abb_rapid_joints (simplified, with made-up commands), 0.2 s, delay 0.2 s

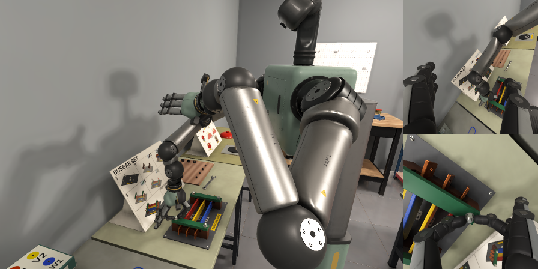R joints 62 17 -91 79 -74 -24 130, 485 -59 897, 0 0 -100, 95 31 0, 11, tips 0 -17 128, 23 87 142, 0 12 130, -23 78 145. L joints 42 48 -11 144 -69 0 163, 432 48 1381, 37 -85 -37, -88 -21 -42, 126, tips 0 76 145, 23 -74 147, 0 -74 147, -23 -74 147. Torso joints 928. Base. Camera 395 782 1548, -2 -95 -31, -100 2 1
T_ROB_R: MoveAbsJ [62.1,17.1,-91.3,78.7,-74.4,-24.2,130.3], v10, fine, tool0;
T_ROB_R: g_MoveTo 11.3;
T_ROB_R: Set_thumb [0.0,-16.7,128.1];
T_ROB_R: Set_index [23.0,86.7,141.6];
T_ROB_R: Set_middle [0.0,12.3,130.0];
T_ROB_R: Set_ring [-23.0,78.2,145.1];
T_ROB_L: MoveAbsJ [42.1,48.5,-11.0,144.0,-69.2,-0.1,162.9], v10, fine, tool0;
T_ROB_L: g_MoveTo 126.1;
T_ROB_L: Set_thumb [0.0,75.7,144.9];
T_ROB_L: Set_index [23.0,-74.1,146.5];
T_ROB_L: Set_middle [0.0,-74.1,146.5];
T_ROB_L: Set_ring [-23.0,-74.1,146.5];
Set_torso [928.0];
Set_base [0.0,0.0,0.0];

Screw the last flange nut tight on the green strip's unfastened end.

T_ROB_R: MoveAbsJ [63.2,17.2,-93.1,79.7,-73.8,-23.2,132.6], v40, fine, tool0;
T_ROB_R: g_MoveTo 13.7;
T_ROB_R: Set_thumb [0.0,-17.6,128.1];
T_ROB_R: Set_index [23.0,83.7,143.3];
T_ROB_R: Set_middle [0.0,13.6,130.2];
T_ROB_R: Set_ring [-23.0,78.8,145.0];
T_ROB_L: MoveAbsJ [42.3,48.6,-10.8,144.3,-69.2,0.1,163.4], v10, fine, tool0;
Set_base [0.0,0.1,0.0];
